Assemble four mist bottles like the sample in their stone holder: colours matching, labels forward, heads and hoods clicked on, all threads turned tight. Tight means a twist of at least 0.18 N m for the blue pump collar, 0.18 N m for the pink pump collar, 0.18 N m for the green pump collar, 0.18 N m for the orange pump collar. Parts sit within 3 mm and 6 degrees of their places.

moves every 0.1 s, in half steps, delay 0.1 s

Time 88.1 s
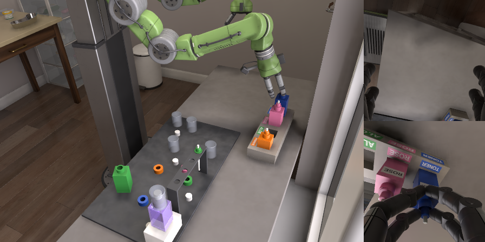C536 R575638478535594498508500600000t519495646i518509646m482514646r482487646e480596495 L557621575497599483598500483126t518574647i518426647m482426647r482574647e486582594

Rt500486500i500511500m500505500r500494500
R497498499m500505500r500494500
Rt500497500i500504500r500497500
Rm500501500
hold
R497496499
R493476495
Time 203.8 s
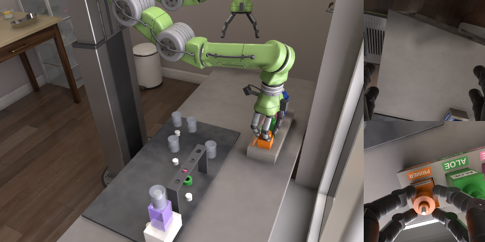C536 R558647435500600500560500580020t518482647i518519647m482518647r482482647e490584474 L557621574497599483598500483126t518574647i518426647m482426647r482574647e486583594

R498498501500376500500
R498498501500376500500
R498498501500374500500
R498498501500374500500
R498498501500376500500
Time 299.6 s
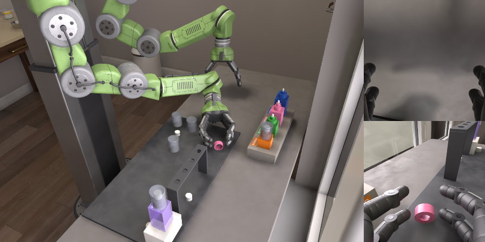C536 R521659442504534406400500496040t519472647i518528646m482528647r482472646e451615472 L532653528497599483599500483126t518574647i518426647m482426647r482574647e461614548

Rt500509500i500492500m500492500r500508500
Rt500512500i500489500m500488500r500511500
Rt500506500i500489500r500510500
Rt500504500i500495500m500498500r500501500
Ri500499500m500497499r500502499
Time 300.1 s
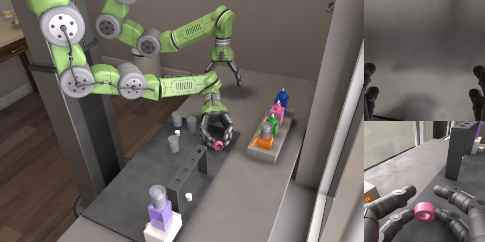C536 R521660442505534406400500494020t519483647i518519646m482521647r482479647e450615472 L533653528497599483599500483126t518574647i518426647m482426647r482574647e461614548

Rt500505498i500496498m500491497r500508497
Rt500508497i500491496m500486495r500513496
Rt500509496i500488495m500483494r500517494
hold
hold
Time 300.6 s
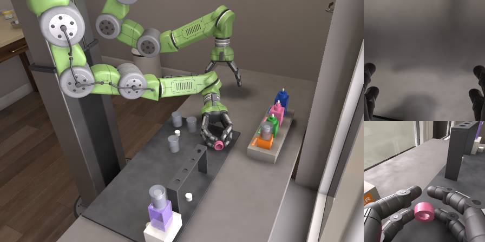C536 R521660442505534406400500494002t519491644i518510643m482520647r482479646e450615472 L533653528497599483599500483126t518574647i518426647m482426647r482574647e461614548

Ri500498500
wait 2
R497494499
R497486499t500501500i500499499r500515495
R497476499t500494503i500508503m500494499r500506499
R497472499t500492503i500509504m500496500r500505500
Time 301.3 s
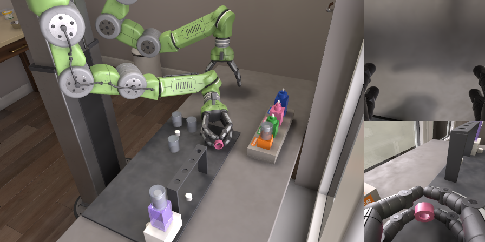C536 R521658442505534406400500494000t519492643i518507642m482520647r482480646e450615471 L533653528497599483599500483126t518574647i518426647m482426647r482574647e461614548

R497480499t500493503m500495500r500506500
Rm500493499r500508499
R500496500m500492499r500509499
Rm500491498r500509498
Rm500490497r500510498
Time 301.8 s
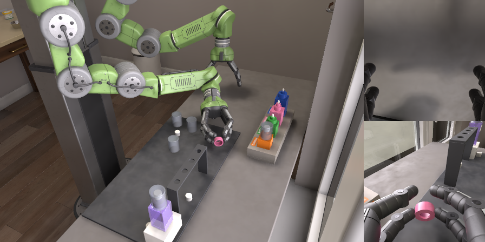C536 R521655442505534406400500494014t519485647i518515646m482521648r482480648e449614471 L533653528497599483599500483126t518574647i518426647m482426647r482574647e461614548

R497500499m500489496r500511497
R500496500502500499500m500488496r500512497
R510474502513504500500m500487496r500513496
R523450506530508501500m500487495r500514495
R549436513549512500500m500486495
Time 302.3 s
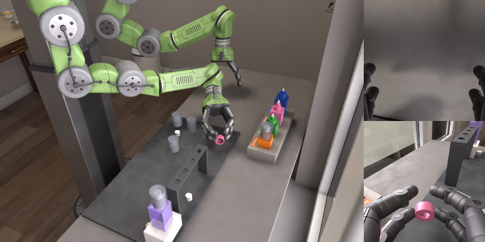C536 R523651442504540408400500496014t519485647i518515646m482520648r482480649e450613471 L532653528497599483599500483126t518574647i518426647m482426647r482574647e461614548

R573436519566516498500m500485495r500515495
R585440522579518496500m500484494r500515494
R585448522584520493500m500483494r500516494
R584452520587520490500r500517493
R582456519587520485500m500482493r500518493
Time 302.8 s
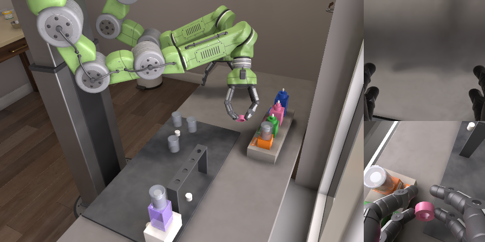C536 R542639449494586449401500512014t519485647i518515646m482520648r482480648e468596468 L533653528497599483599500483126t518574647i518426647m482426647r482574647e461614548

R583462518587520481500m500481493
R586468519583520478500m500480492r500519492
R584476520572518479500m500479492
R575488520560514481500r500520492
R555508515545512482500m500478491r500521491
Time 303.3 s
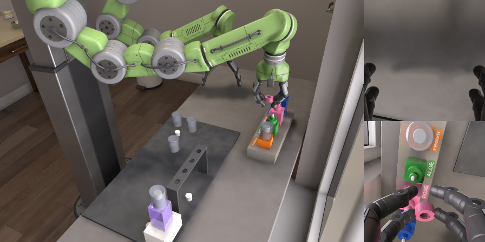C536 R565631456504599516404500529014t519485647i518515646m482520648r482480647e486588453 L533653528497599483599500483126t518574647i518426647m482426647r482574647e461614548

R532522511531510486500m500477491
R513522507r500522491
Rm500476490r500523491
R498504501501500497500m500475490
Rm500474489r500524490
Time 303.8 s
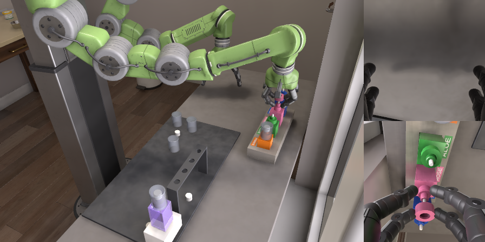C536 R572634459512594533406501533014t519485647i518515646m482520648r482481647e489590447 L532653528497599483599500483126t518574647i518426647m482426647r482574647e461614548

hold
Rm500473488r500525490
Rm500472488r500526489
hold
R496504500m500471487r500527489
R495514498499500503500r500528489
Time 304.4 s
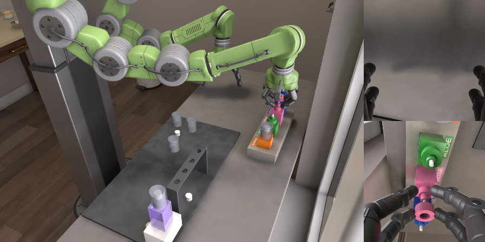C536 R572634459513593533406501533014t519485647i518515646m482520647r482481647e488591447 L533653528497599483599500483126t518574647i518426647m482426647r482574647e461614548

R496520497498500505500m500470486r500528488
R497520499m500470486r500529488
R498516501m500469485r500530487
R497514499m500468485
R497510499r500531486
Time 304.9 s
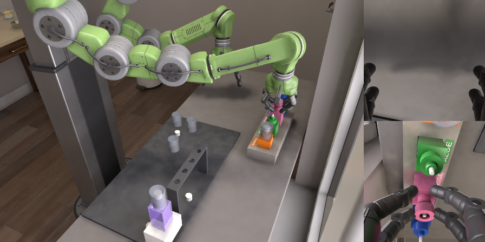C536 R572639459510594533406499533014t519485647i518515646m482519647r482481647e489591447 L533653528497599483599500483126t518574647i518426647m482426647r482574647e461614548

R496508500r500532486
R496506500m500467484r500532485
R497506499m500466484r500533485
R497504499m500466483r500533484
Rm500465483r500534484
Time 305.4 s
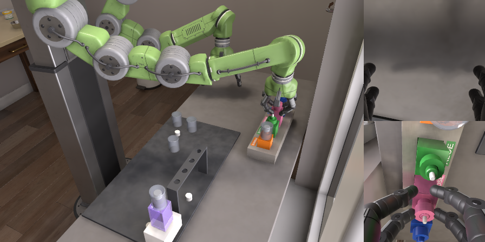C536 R572641459511594533406499533014t519485647i518515646m482519647r482481647e489592448 L532653528497599483599500483126t518574647i518426647m482426647r482574647e461614548

hold
Rm500464482r500535483
hold
Rt500494499i500506500m500469483r500530484
Rt500490500i500510500m500474485r500526486
R497502499500498500500m500475485r500524486
R497500499m500476486r500523487
Rm500477487r500522488
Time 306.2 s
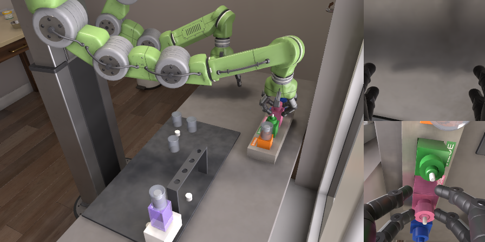C536 R571641459511594533406499533031t519476647i518523646m482519646r482481646e489593447 L533653528497599483599500483126t518574647i518426647m482426647r482574647e461614548

Rm500478489r500521490
R499496507487500505500t500505500i500496500m500496500r500504500
R505492522462502513500m500502502r500498502
R506490529454480510500t500505500i500496500m500504502r500497502
R502494521466438504500t500501500i500499500m500500501r500500501
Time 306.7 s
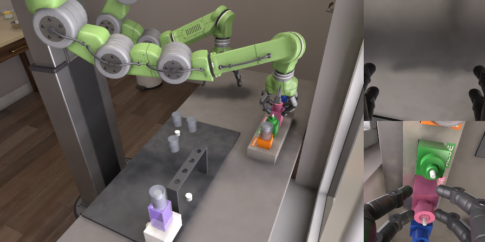C536 R572641460507597522406499533028t519478647i518522646m482521645r482479645e491589451 L532653528497599483599500483126t518574647i518426647m482426647r482574647e461614548

R498496510483406502500t500504498i500494498m500493498r500507498e523432520
R496494502491394500500t500510496i500486495m500485495r500515495
R496494500492394497500t500500501i500499501m500500501r500500501e509468513
R496496502493394495500t500499501i500501501m500502501r500499501
R500496504493394495500t500495502i500506503m500506503r500494503e499502512
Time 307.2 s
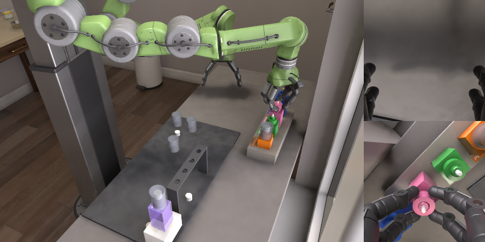C536 R572640462498600505409500459010t519486645i518513644m482513644r482487644e496575458 L533653528497599483599500483126t518574647i518426647m482426647r482574647e461614548

R500496504495394496500r500498501
R498498501498394496500t500504500i500497501m500497501r500503501e496502505
R497496499499394498500e496504502
R495500498500416500500i500495500m500495500r500505500
R496498500500456500500t500504500i500494500m500495500r500505500
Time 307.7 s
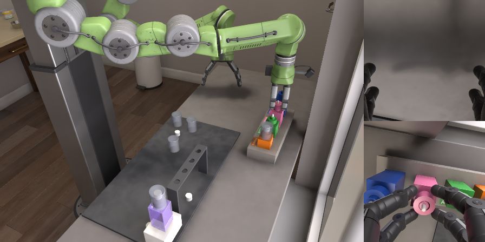C536 R573640463500600500480500402014t519485646i518516647m482516647r482484647e496575460 L533653528497599483599500483126t518574647i518426647m482426647r482574647e461614548

Rt500504501m500495500r500505500
Rt500502500i500496499m500497499r500504499
Rt500505498i500491496m500491496r500509496
Rt500508495i500486493m500486493r500514493
Rt500508495i500486493m500486493r500514493
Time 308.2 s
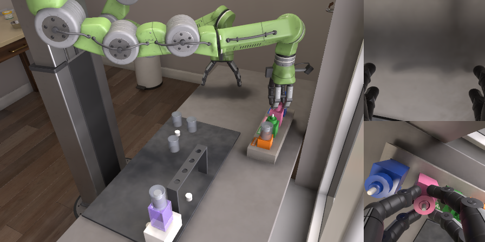C536 R573640463500600500499500400005t519489646i518510646m482512646r482488646e496575460 L533653528497599483599500483126t518574647i518426647m482426647r482574647e461614548

Rt500507496m500487494r500514494
Rt499508497i500487494m500486494r500514494
R495496498
Rr500514494
Ri500487494r500515493
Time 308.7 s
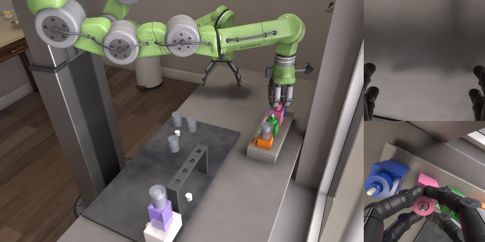C536 R573640463500600500499500400000t519492645i518506644m482508645r482491645e496575460 L533653528497599483599500483126t518574647i518426647m482426647r482574647e461614548

Rt499508496m500486494
Rr500516493
R495498498500508500500
R495498498500546500500
R496498497502590499500
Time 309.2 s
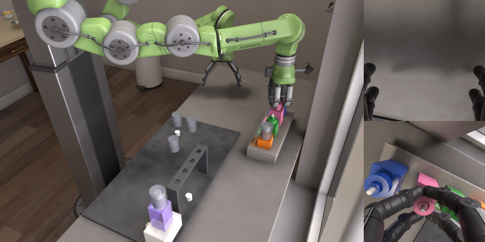C536 R573640463500600500497500400000t519493645i518506644m482508645r482491645e495575460 L533653528497599483599500483126t518574647i518426647m482426647r482574647e461614548

R497498499501614497500
R495498498499618498500
R496498500500618500500
R497498499500620500500
R497498499500620500500
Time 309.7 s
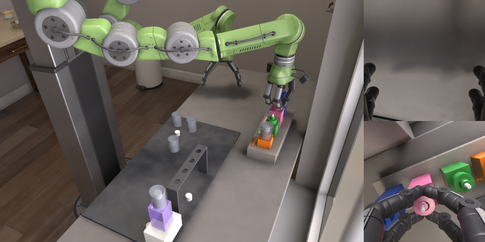C536 R573640463500600500418500443000t519493645i518506644m482508645r482492645e495580460 L533653528497599483599500483126t518574647i518426647m482426647r482574647e461614548

R495498498500620500500
R495498498500618500500
R496498497500618500500
R497498499500620500500
R496500500500620500500
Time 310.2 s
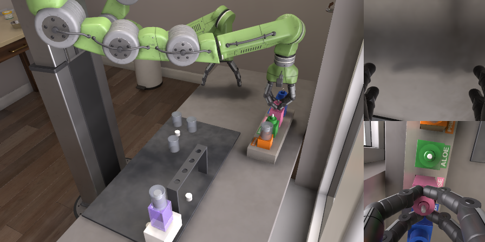C536 R573640463500600500410500544000t519493645i518506644m482508645r482492645e495582460 L533653528497599483599500483126t518574647i518426647m482426647r482574647e461614548

R495500498500618500500
R495498498500618500500
R496498497500620500500
R497498499500620500500
R496498500500618500500
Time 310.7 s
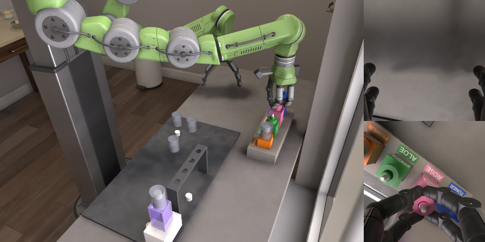C536 R573640463500600500495500600000t519493645i518505644m482508645r482492645e495583460 L533653528497599483599500483126t518574647i518426647m482426647r482574647e461614548

R495498498500618500500
R495498498500620500500
R495498498500620500500
R496498500500620500500
R496498500500618500500
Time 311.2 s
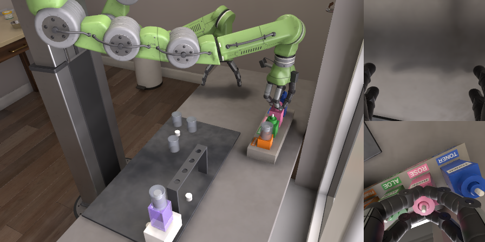C536 R573640463500600500585500553000t519493644i518505644m482508645r482492645e496584460 L533653528497599483599500483126t518574647i518426647m482426647r482574647e461614548

R496498500500618500500t500504498i500493497m500491496r500509496
R495498498500612500500t500496501i500504501m500502500r500498500
R496498497499572498500t499490502i500512502m500509501r500491501
R496498497499520498500t499490502i500512502m500510501r500491501
R496498500502454499500t499491502i500512502m500509502r500491501
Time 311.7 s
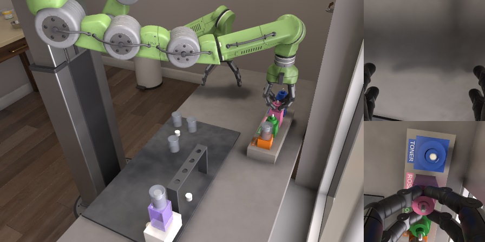C536 R573640463500600500593500463004t519489645i518509645m482511645r482488646e496584460 L533653528497599483599500483126t518574647i518426647m482426647r482574647e461614548

R496498500502406499500t500497501r500496501
R496498500500382500500i500502500m500501500r500499500
R497498499500376500500i500499500r500501500
R497496499500374500500
R495498498500374500500t500501499m500499500
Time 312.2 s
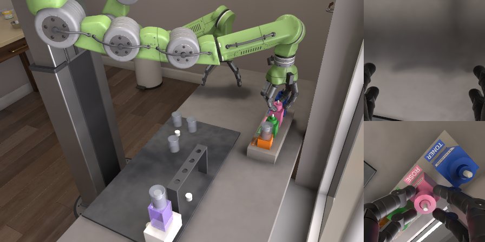C536 R573640463500600500593500537022t518481647i518519647m482519647r482481647e496584460 L533653528497599483599500483126t518574647i518426647m482426647r482574647e461614548

R495498498500376500500
R495498498500376500500
R496498497500374500500
R496500500500374500500e500498500
R496498500500376500500
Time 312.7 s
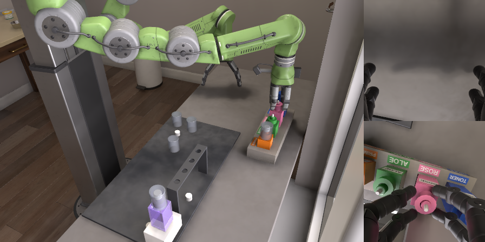C536 R573640463500600500507500600020t518482646i518518647m482518647r482482647e495582460 L533653528497599483599500483126t518574647i518426647m482426647r482574647e461614548

R496498500500376500500
R497496499499374498500
R496498497499374498500
R495500498500376500500
R496496500500376500500e502494499
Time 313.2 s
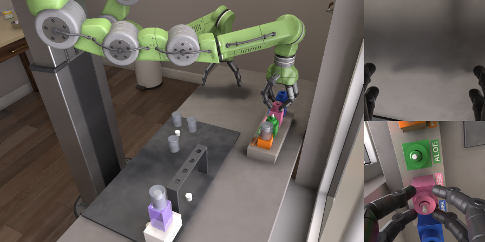C536 R573641463500600500413500550020t518482646i518518647m482518647r482482647e495582460 L533653528497599483599500483126t518574647i518426647m482426647r482574647e461614548

R496498500500374500500
R497498499500374500500
R497498499500376500500
R495498498500376500500t500502500i500497500m500497500r500503500
R495498498500374500500t500504500i500495500m500495500r500505500e497490499
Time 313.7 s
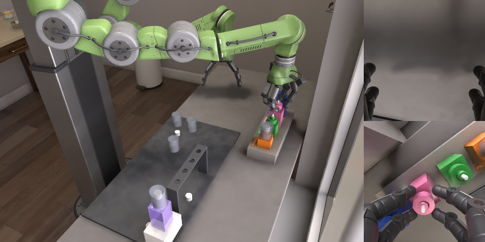C536 R573640463500600500417500444020t518482646i518518647m482518647r482482647e496579460 L533653528497599483599500483126t518574647i518426647m482426647r482574647e461614548

R496498500500382500500i500495500m500495500r500505500
R497498499502426499500t500504500i500494500m500495500r500505500
R497498499502470499500t500504500i500495500m500496500r500505500
Rt500502501i500499500m500499500r500501500
Rt500503498i500493497m500493497r500507497
